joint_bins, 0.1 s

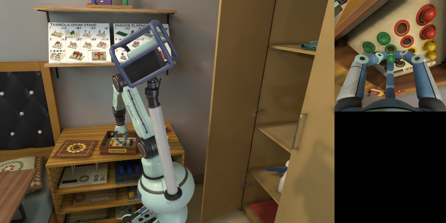R joints 67 19 122 8 32 -4, 116 -400 53, -7 -9 -99, 37 -93 6, 17, tips 0 -16 146, 15 8 146, -14 8 146. Torso joints 169. Base. Camera 86 1085 858, -18 -91 -36, -98 19 1

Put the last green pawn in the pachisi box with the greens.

128 129 128 128 128 128 4 128 128 128 128 128 128 128 128 128 128 128 128 128
